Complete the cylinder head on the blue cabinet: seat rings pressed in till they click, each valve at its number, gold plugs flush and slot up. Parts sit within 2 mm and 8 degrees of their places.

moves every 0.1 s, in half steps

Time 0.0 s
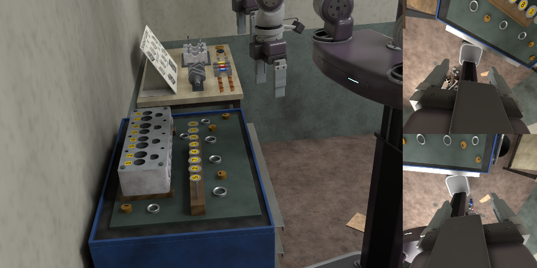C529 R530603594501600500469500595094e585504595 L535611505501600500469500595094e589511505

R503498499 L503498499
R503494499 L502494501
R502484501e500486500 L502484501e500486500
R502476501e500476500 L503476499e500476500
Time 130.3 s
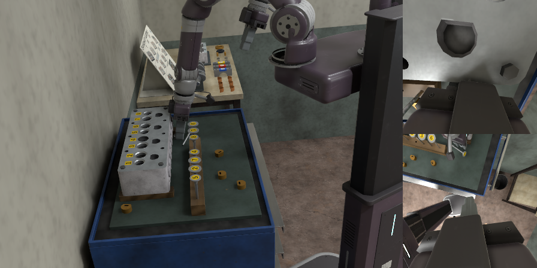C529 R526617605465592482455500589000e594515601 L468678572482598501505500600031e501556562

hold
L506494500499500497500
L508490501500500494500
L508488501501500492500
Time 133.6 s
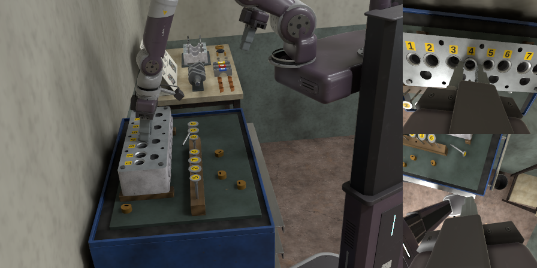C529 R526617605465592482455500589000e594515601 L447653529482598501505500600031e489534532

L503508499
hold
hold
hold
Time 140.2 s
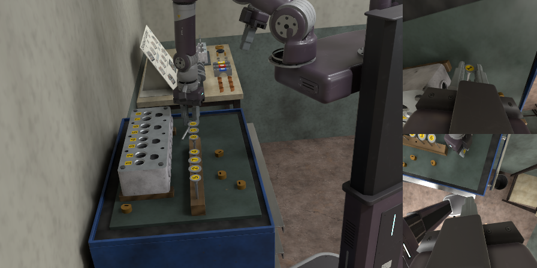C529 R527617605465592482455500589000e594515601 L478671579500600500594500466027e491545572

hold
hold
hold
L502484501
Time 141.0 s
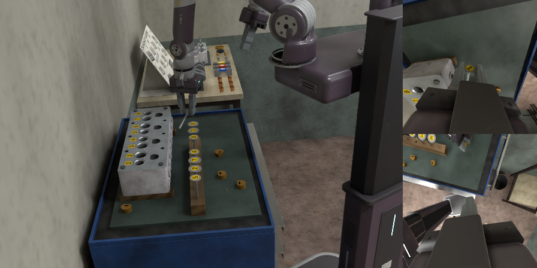C529 R526617605465592482455500589000e594515601 L476661581500600500595501470027e495537571

L469404534500486500500
L457414544500486500500
L445428555500486500500
L433454564500484500500
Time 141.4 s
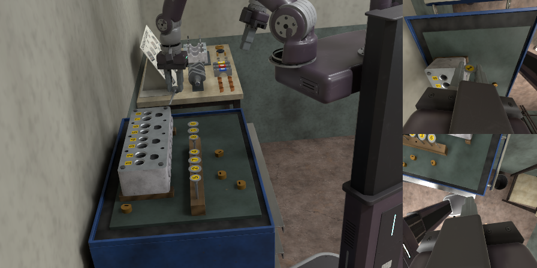C529 R527617605465592482455500589000e594515601 L465642592500600500598500482027e501528571

L426480572500484500500
L428508573500486500500
L434530568501486503500
L455564546501486503500
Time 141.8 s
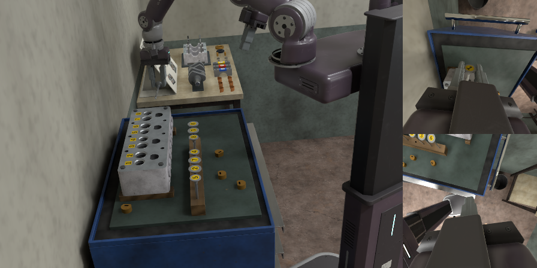C529 R526617605465592482455500589000e594515600 L450646607500600499600500493027e495540578

L478590522501486503500
L495596507501486503500
L502586501501488503500
L503562499501492503500
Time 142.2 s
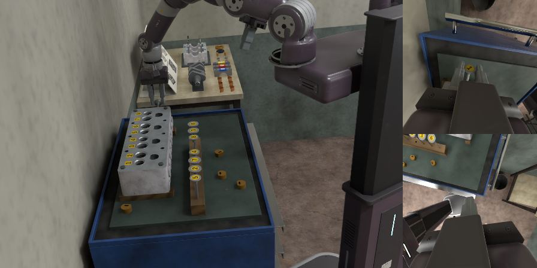C529 R526617605465592482455500589000e594514600 L448665608500600499600500502027e490557582

L503538497502496501500
L504520495
L505508493
L503502491
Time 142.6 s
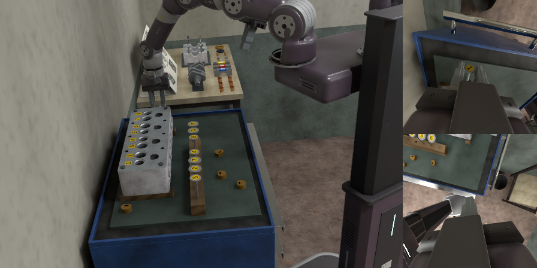C529 R526617605465592482455500589000e594514600 L448669608500600500600500503027e489561582

L503496491
L505478487
L503458484
L505446480
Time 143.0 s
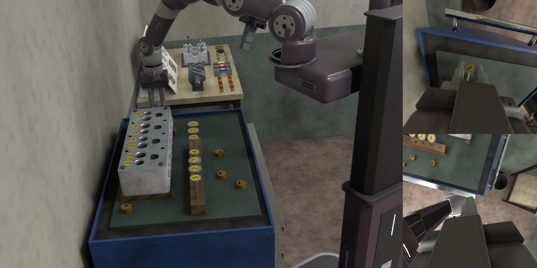C529 R526617605465592482455501589000e594514600 L448664605500600500600500503027e489557581

L505442474
L505442466
L506444460
L507448456
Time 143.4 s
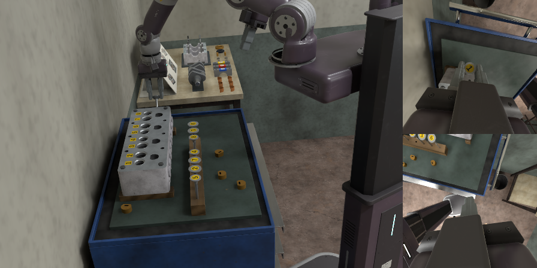C529 R526617605465592482455500589000e594514600 L448652598500600501600500503027e491546576

L505454455
L506460453
L505466449
L505474449
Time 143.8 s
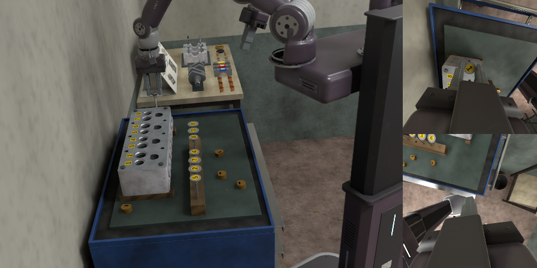C529 R526617605465592482455501589000e594515601 L449645588500600501600500503027e493537569

L504478453
L505466472
L505450491
L503440503
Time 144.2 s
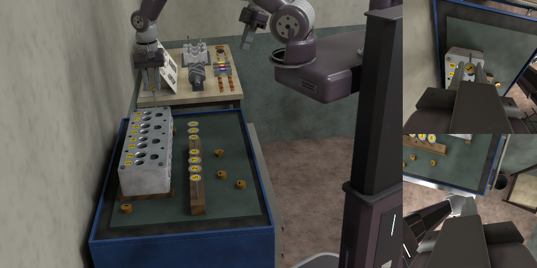C529 R526617605465592482455500589000e594515601 L449637583500600500600500503027e495531565

L504438506
L502450505
L504468501
hold
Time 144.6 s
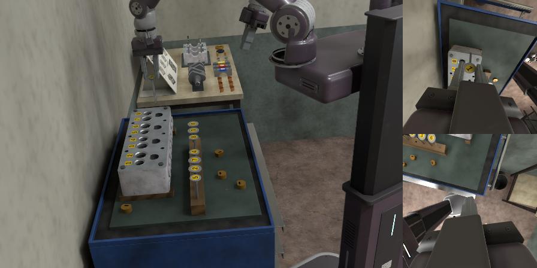C529 R527617605465592482455500589000e594515601 L449628584500600500600500503027e499526564

L503494499
hold
hold
hold
L503488492499490502500
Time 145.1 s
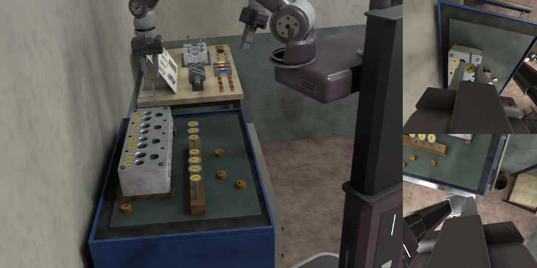C529 R526617605465592482455500589000e594515601 L449628584500600500600500503027e499526564

L502478482499478502500
L503480454500460500500
L501488424500442500500
L499494398500426500500
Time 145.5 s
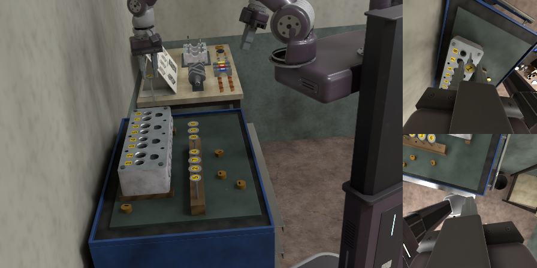C529 R527617605465592482455501589000e594515601 L448625576499600500595501531027e500523559

L501500382500414500500
L500502377500408500500
L499502375500408500500
L499502375498408499500
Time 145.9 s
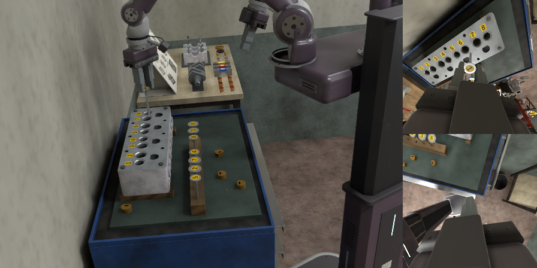C529 R526617605465592482455500589000e594515601 L447626550500600500557500582027e499521545

L501502374498406499500
L501502374497406501500
L500502373497406501500
L499502375500406500500
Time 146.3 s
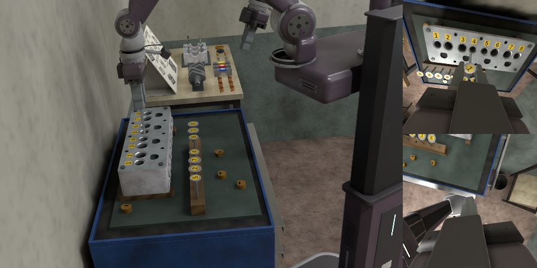C529 R526617605465592482455500589000e594515601 L447627524500600500491500600027e498522532

L498502377500410500500
L500504390497418501500
L500506409497432501500
L501510441497452501500
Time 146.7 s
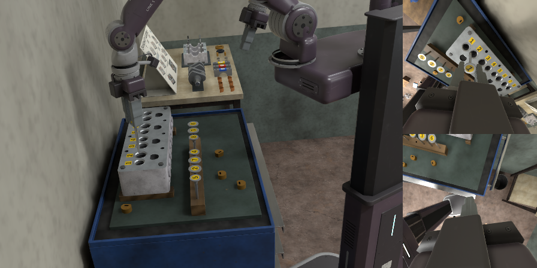C529 R526617605465592482455500589000e594515601 L446628501501600500437500577027e497527520

L502512469500470500500
L501508490500486500500
hold
hold
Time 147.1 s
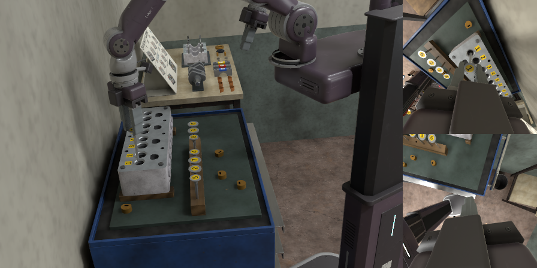C529 R527617605465592482455500589000e594515601 L446630497501600500426501568027e496529517

hold
hold
L504514501499500502500
L506532502
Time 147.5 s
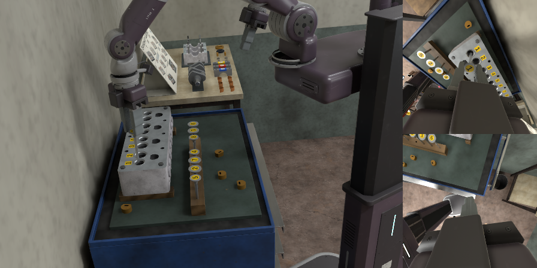C529 R527617605465592482455500589000e594515601 L446633497500600500426501568027e496529517

L506538502
L504534501502500501500
L502532501
L503530499
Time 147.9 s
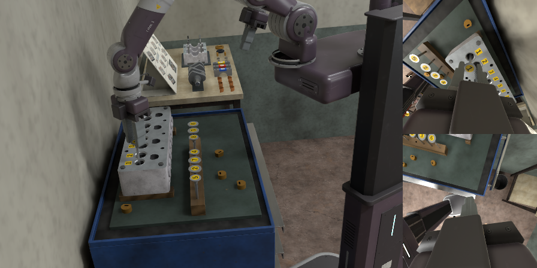C529 R526617605465592482455500589000e594515601 L446640497500600500426500568027e494534516

L502536501
L501544503
L499550502
L500548500
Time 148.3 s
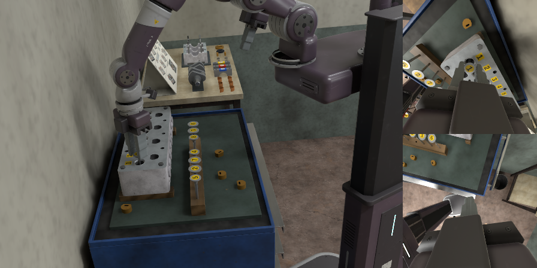C529 R527617605465592482455500589000e594515601 L446651497501600500426500568027e490540515

L502534501
L502520501
hold
L502500501
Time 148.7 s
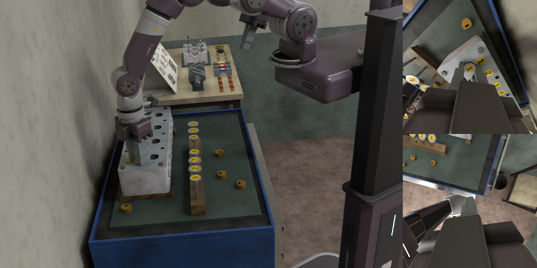C529 R527617605465592482455500589000e594515601 L446655497500600500426500568027e488544514

hold
hold
L502500501500500500510
L502500501500500500509
hold
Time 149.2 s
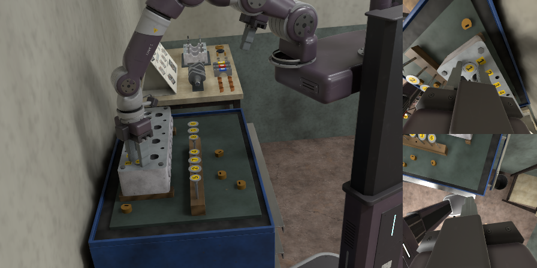C529 R527617605465592482455500589000e594515601 L446655497500600500426500568037e488544514

hold
L504494501
L504484501
L519476500499496502500
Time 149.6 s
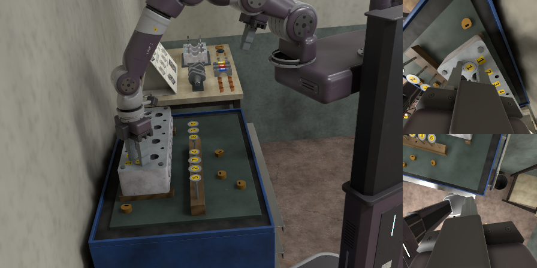C529 R526617605465592482455500589000e594515601 L446654497500600500426500568036e489543514

L545474499499488502500
L571478497500480500500
L592484498500472500500
L601490497500468500511
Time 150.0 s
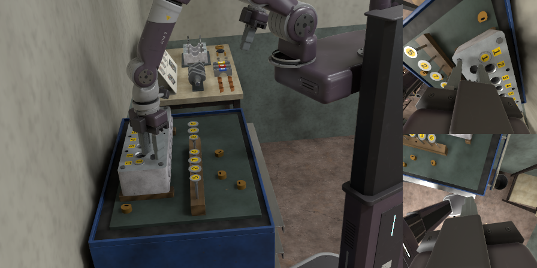C529 R527617605465592482455500589000e594515601 L459649497499600500418500557036e496534513

L603494495500468500500
L597498495501470498500
L585502498501474498500
L562506498501482498500
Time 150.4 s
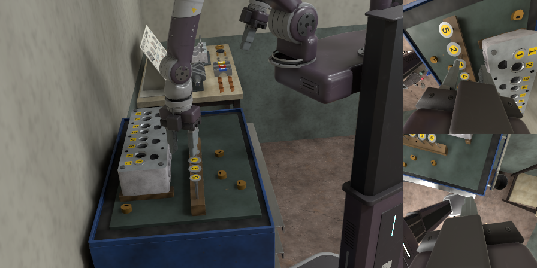C529 R527617605465592482455500589000e594515601 L479649496499600500407499538047e504527511

L536512500501490498500
L517510500
hold
L502500501
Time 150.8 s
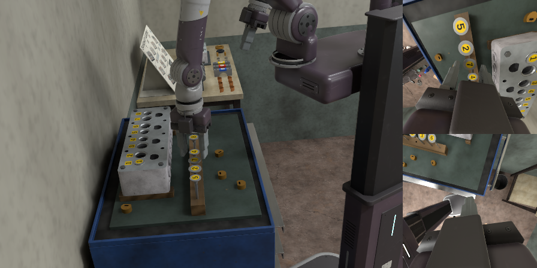C529 R527617605465592482455500589000e594515601 L484651496500600500406500534047e505528509

hold
hold
hold
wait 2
L501500503
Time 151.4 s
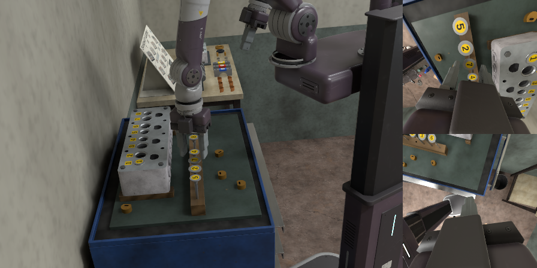C529 R527617605465592482455500589000e594515601 L483651496500600500406500534047e505528509

hold
hold
hold
L503506499
L503516499
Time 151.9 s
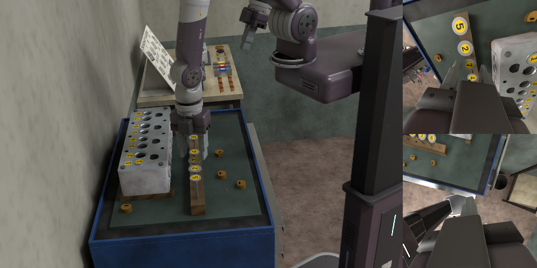C529 R527617605465592482455500589000e594515601 L483652496500600500406500534047e504528509

L504518499
L504516499
L502508501499500502500
L502504501
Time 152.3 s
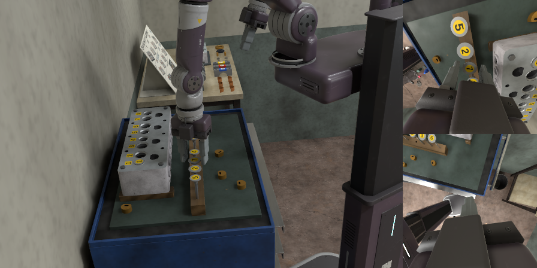C529 R526617605465592482455500589000e594515601 L483655496500600500406500534047e503531508

hold
hold
L502498501500500500460
L502498501500500500460
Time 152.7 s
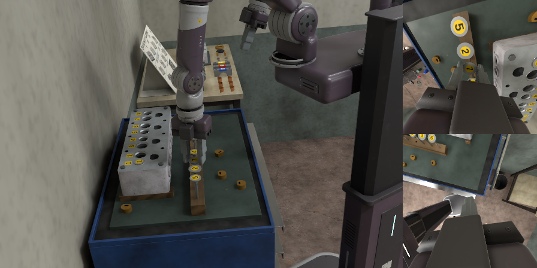C529 R527617605465592482455500589000e594515601 L484656496500600500406500534033e502531508

L502498501500500500467
hold
L502496501
L502486501
L502470501
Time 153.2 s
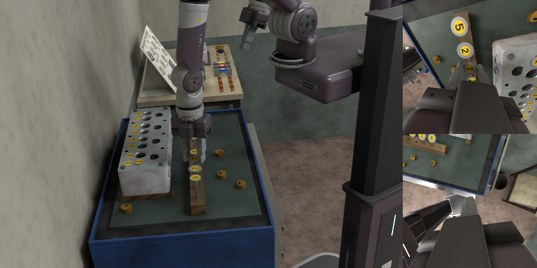C529 R526617605465592482455500589000e594515601 L484654496500600500406500534032e503531508

L504444501
L504420501
L499402508
L492396518
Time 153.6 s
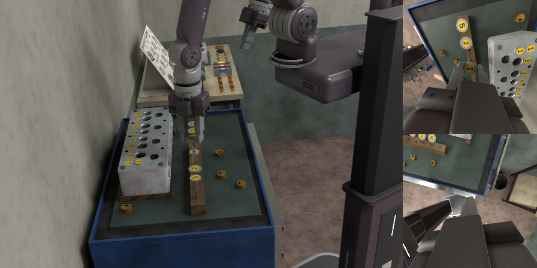C529 R527617605465592482455500589000e594515601 L483640496499600499406499534032e511519513

L481404538
L467418558
L454444579
L448468590
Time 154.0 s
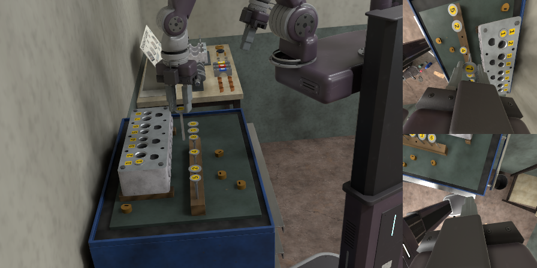C529 R527617605465592482455500589000e594515601 L475622510500600499406500534032e517510525

L443486597
L443496599
L443500599
L444500599
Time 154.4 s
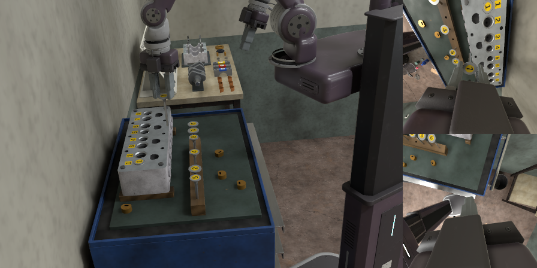C529 R526617605465592482455500589000e594515601 L463622530500600499406501534032e511512535

L444500599
L444500599
L445504597
L446508596
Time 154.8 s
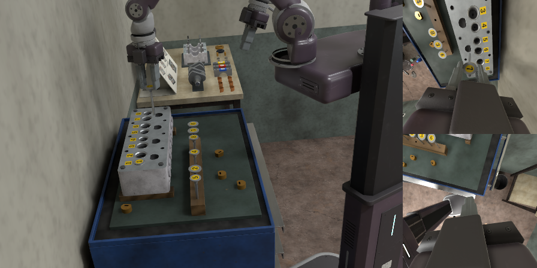C529 R526617605465592482455500590000e594515601 L451622551501600499406501534032e504517545

L452522585
L461532569
L477534541
L492528516
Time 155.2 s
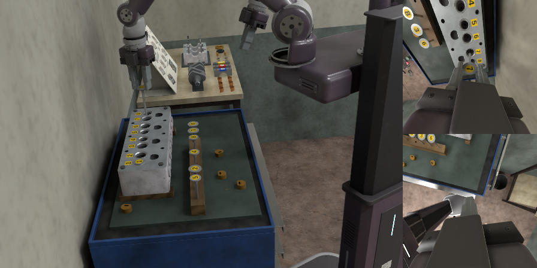C529 R526617605465592482455500589000e594515601 L443629563501600499406501534032e496526552

L501516504
hold
hold
hold
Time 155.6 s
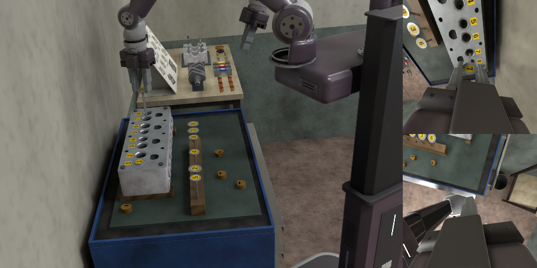C529 R527617605465592482455500589000e594514601 L443630563500600499406500534032e495527553

hold
hold
hold
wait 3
L505496498
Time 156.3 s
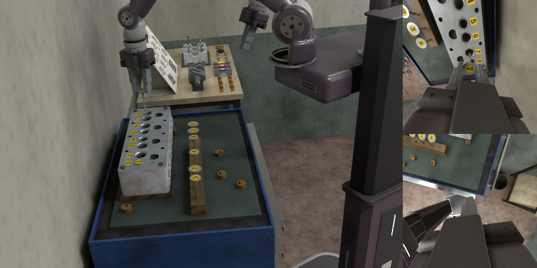C529 R526617605465592482455500589000e594515601 L443631563500600499406500534032e495527553

hold
hold
hold
L504512499
L504528499501500503500
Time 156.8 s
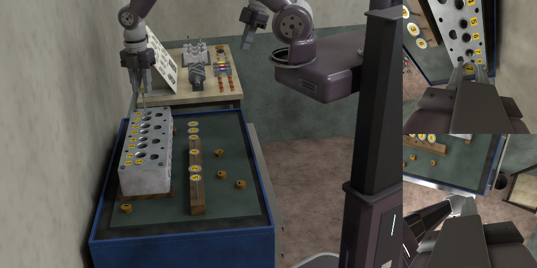C529 R526617605465592482455500589000e594515601 L444631563500600499406500534032e495527553

L503536499
L503534499
L503530499
L504530499
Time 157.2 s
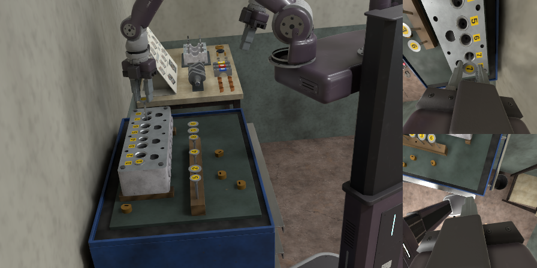C529 R526617605465592482455500589000e594515601 L443639563499600500406499534032e492532553

L504536499
L504544499
L502548501
L502548501
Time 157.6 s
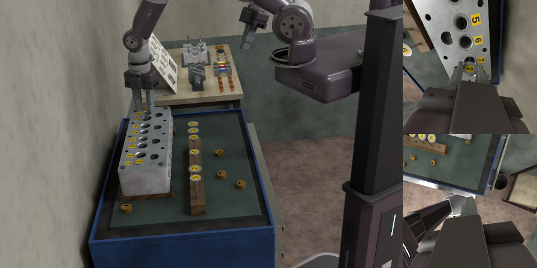C529 R527617605465592482455500589000e594515601 L444647563499600500406499534032e489538554

L502534501
L503518499
L503506499
hold
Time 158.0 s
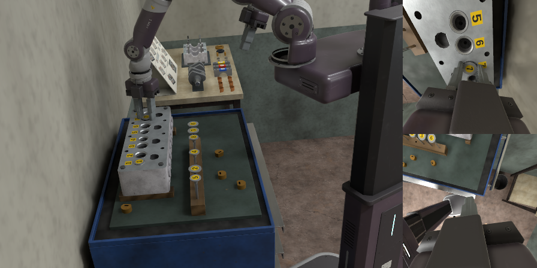C529 R526617605465592482455500589000e594514601 L444654563499600500406499534032e487542554

hold
hold
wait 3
L500498500
hold
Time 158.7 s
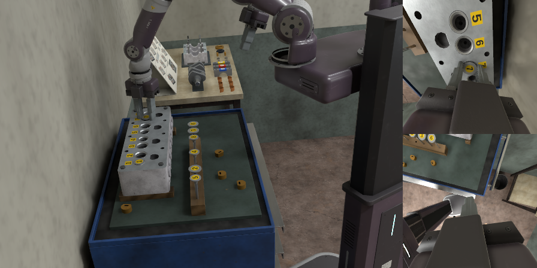C529 R526617605465592482455500589000e594515601 L444655563500600500406500534032e487542554

hold
hold
L503498499500500500510
L503498499500500500509
hold
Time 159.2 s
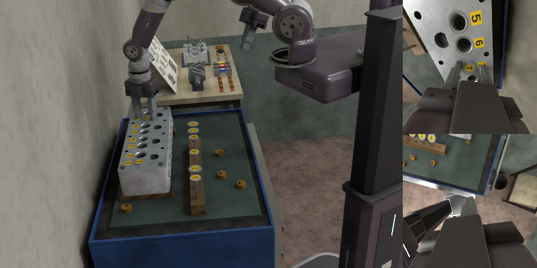C529 R526617605465592482455500589000e594515601 L443655563500600500406500534041e486542554

L503498499501500503500
L504492499
L505482498
L522476493
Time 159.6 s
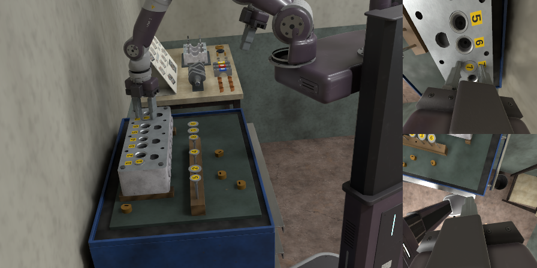C529 R526617605465592482455500589000e594515601 L444653563499600500406499534041e487541554

L548476483
L574478470
L591484464
L600490461501500498506
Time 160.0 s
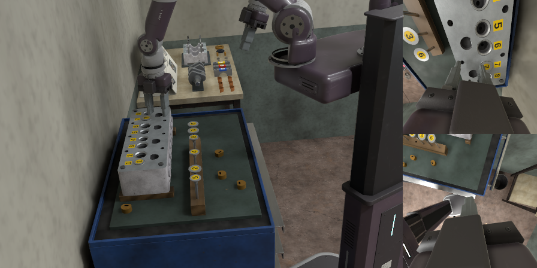C529 R526617605465592482455501589000e594515601 L457649557499600500406499534041e493531551

Re498504499 L603494459e526462479
L598498462
L586502466498500499500
L568508475496498499500
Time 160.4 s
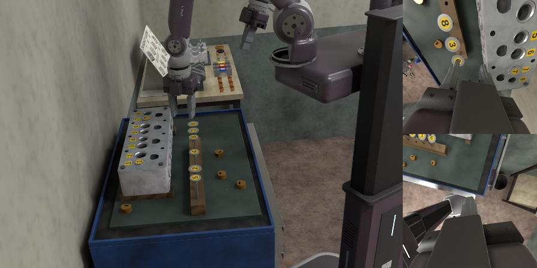C529 R526617605465592482455500589000e594515601 L477649550499600500406499534047e499525547

L541512487
L519510494
hold
L503500499
